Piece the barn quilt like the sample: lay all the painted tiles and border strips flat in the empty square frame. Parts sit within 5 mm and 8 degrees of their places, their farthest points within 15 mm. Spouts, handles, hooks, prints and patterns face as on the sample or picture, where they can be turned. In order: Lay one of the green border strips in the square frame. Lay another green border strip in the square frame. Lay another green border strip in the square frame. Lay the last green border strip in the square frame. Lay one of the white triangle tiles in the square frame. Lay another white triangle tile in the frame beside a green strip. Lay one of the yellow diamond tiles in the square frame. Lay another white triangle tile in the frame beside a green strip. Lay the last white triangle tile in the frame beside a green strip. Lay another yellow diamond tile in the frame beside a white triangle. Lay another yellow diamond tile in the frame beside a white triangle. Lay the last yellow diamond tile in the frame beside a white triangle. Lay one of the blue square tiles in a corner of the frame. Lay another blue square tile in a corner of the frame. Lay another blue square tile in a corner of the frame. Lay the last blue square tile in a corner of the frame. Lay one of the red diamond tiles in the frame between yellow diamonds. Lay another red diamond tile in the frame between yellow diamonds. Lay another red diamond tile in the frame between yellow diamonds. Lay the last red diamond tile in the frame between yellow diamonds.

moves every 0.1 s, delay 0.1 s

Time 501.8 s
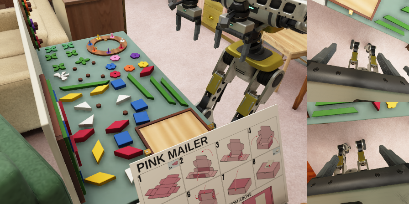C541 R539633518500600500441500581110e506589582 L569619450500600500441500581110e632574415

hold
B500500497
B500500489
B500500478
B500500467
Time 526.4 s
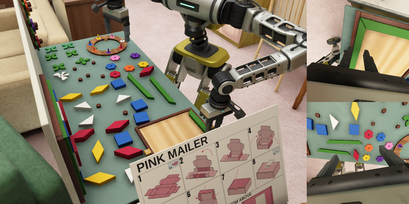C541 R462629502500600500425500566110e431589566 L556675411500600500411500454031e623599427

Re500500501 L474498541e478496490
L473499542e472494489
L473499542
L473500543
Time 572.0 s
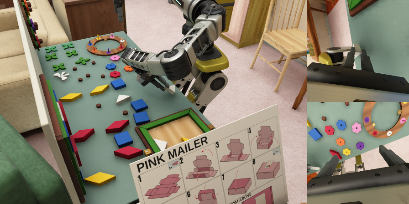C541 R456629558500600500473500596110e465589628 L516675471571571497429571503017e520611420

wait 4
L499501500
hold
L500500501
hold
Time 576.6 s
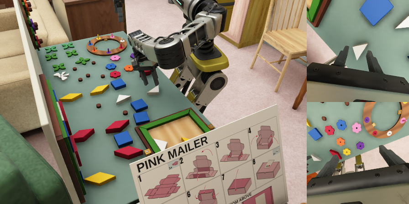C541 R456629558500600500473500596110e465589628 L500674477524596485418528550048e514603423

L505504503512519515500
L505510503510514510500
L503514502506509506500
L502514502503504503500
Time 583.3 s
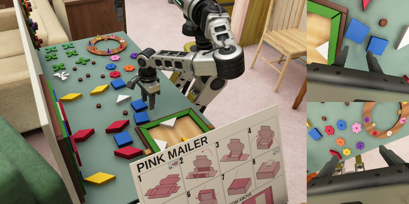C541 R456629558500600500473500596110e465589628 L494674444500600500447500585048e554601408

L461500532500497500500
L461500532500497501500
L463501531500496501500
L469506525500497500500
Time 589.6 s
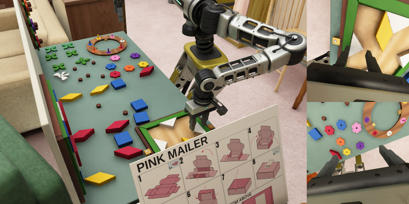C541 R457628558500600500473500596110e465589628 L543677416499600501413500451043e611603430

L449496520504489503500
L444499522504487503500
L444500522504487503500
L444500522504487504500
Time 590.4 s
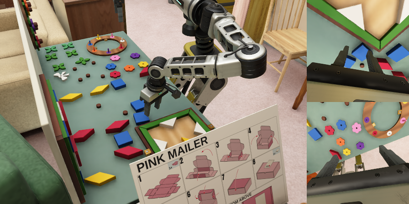C541 R456629558500600500473500596110e465589628 L497674434488599509435500424048e570601409

Re500501500 L443500522503487505500e446494501
L443499521503486505500
L443498520502486505500
L444499521502487505500
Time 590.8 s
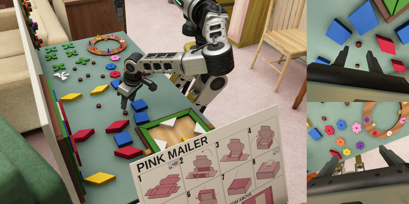C541 R456629558500600500473500596110e465589628 L472674443479597511452500412048e546599409

L444499521502487506500
L444499520502487506500
L443499520501487506500e455501524
L443500520501487506500e455500528
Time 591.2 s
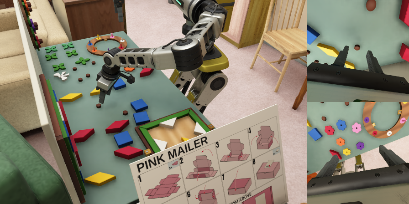C541 R456629558500600500473500596110e465589628 L446674453470595509471500404048e524600416

Re500500500 L443499519501487506500e459505531
L444499519500487506500e460508536
L446500518500487506500
L454504515500489505500
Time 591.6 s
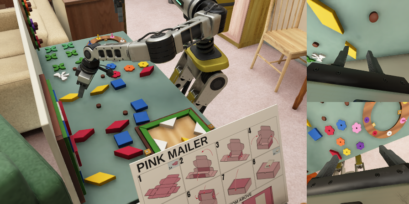C541 R456628558500600500473500596110e465589628 L421673462461592504491500400048e505602430

L466509510500492504500
L480513505
L492514501499498501500
L498509499
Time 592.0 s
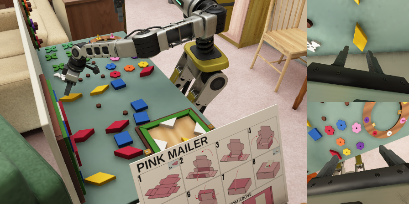C541 R456629558500600500473500596110e465589628 L406677467456590499503500400048e495607444

hold
hold
hold
hold
L500504498
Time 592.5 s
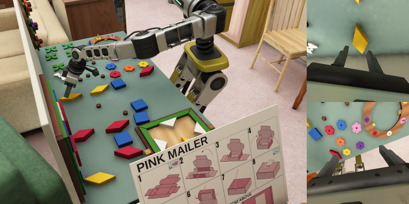C541 R456629558500600500473500596110e465589628 L405679467456590498504499400048e494608445

L499509498
L500510499
L500508500
L500505499
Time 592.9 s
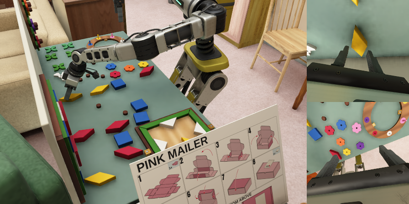C541 R456629558500600500473500596110e465589628 L405682466456590498504499400048e494610446

L500502500500500500460
L500500500500500500460
L500500500500500500460
L500500500500500500490
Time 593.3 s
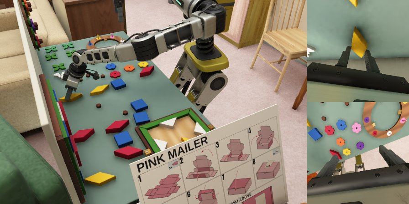C541 R456629558500600500473500596110e465589628 L405683466456590498504499400038e494611446

L500499500500500500490
L500493500500500500490
L501484499500499500500
L505476497500497500500
L513473493500494500500
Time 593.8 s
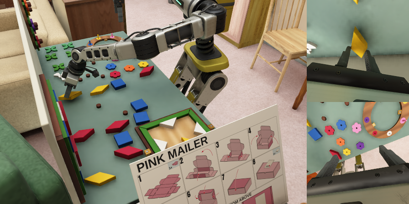C541 R456629558500600500473500596110e465589628 L405679466456590497505499400038e494609445

L528481485500486500500
L542491477501478500500
L550497473501473500500
L554500472500472499500e527489472
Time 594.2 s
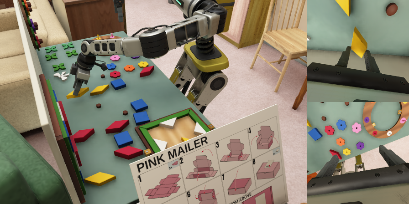C541 R456629558500600500473500596110e465589628 L420671458457589487530500405038e502601434

L555501471500471499500e527492475
L556501471500471499500e528493477
L556501471500471499500
L556501472500471499500
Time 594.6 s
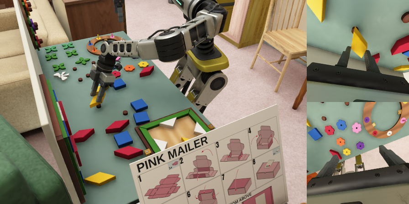C541 R456629558500600500473500596110e465589628 L444671446467590470567500426038e514597423

L557501472500471499500
L557501472500471499500
L557501472500470499500
L558501472500470499500
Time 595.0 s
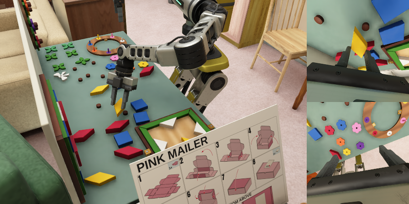C541 R456629558500600500473500596110e465589628 L469671434483590460592501462038e529597414

L558501473500471499500e540501489
L558501473500471499500e542502491
L557501474500471499500e547504493
L557501474500472500500e549505496
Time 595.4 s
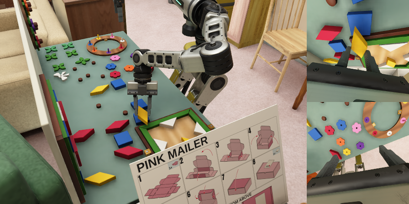C541 R456628558500600500473500596110e465589628 L495671423502590456600500505038e548599409

L553501476500473500500
L546503480500476499500
L531507487500485499500
L516510493500492499500
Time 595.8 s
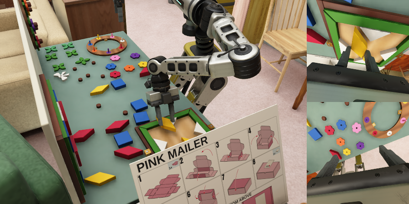C541 R457629558500600500473500596110e465589628 L516673413518590460591500542038e568601409

L506507497
hold
hold
L499502500
L499504500
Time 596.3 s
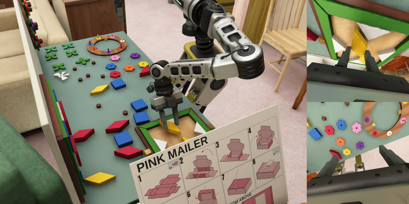C541 R456629558500600500473500596110e465589628 L519675412520590461589500546038e571601409

L499509500
L500513500
L500513501
L500509502
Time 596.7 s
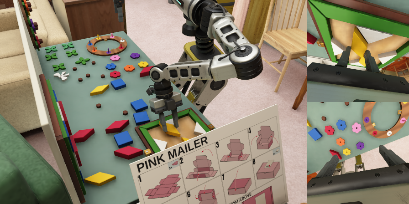C541 R456629558500600500473500596110e465589628 L519679412520590461589500546038e569602409

L500504502
L500502501500500501510
L500501500500500500506
hold
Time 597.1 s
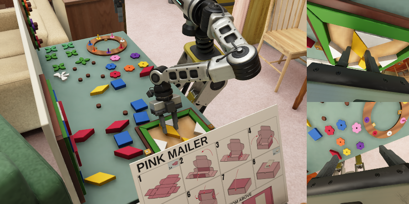C541 R456629558500600500473500596110e465589628 L519681413520590461589500546047e568602409

hold
L500499500
L500493500
L498487499501500501500
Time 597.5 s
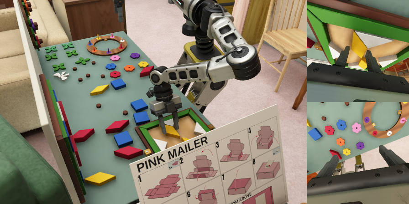C541 R456629558500600500473500596110e465589628 L519681413520590461589500546044e568602409

L490484493503497503500
L481484485506494506503
L469490476510490509500
L460497470513487512500
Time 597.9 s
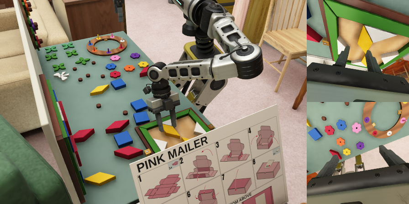C541 R456629558500600500473500596110e465589628 L514675409517593466587502550047e571601409

L455500468513486515500
L454500467512485516500
Re500501500 L454500466510485516500e476496499
L454500465509484517500
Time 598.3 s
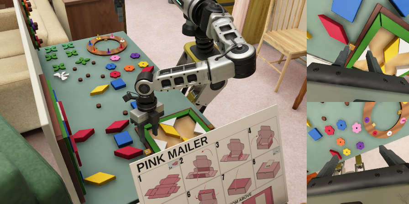C541 R456629558500600500473500596110e465589628 L496674395502599488573507568047e564600408

L453499464509484518500
L453500465508484518500
L453500464506483518500
L455500464505484518500
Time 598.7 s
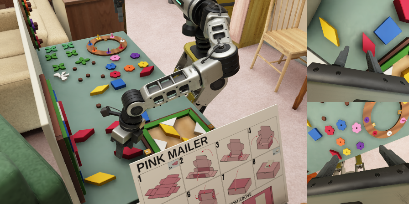C541 R456629558500600500473500596110e465589628 L475674379478597499551513585047e551600408

L461503469504486516500
L469507475502488513500
L481512485501493508500
L492514494500497503500
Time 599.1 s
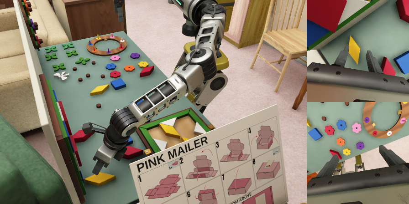C541 R456629558500600500473500596110e465589628 L458674366455589498528517595047e536607412

L498509498
L500503500
hold
hold
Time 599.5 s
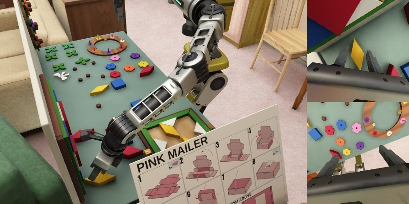C541 R456629558500600500473500596110e465589628 L456678364453588496525517595047e532610413

hold
hold
L500505499
L501510499
L500514500
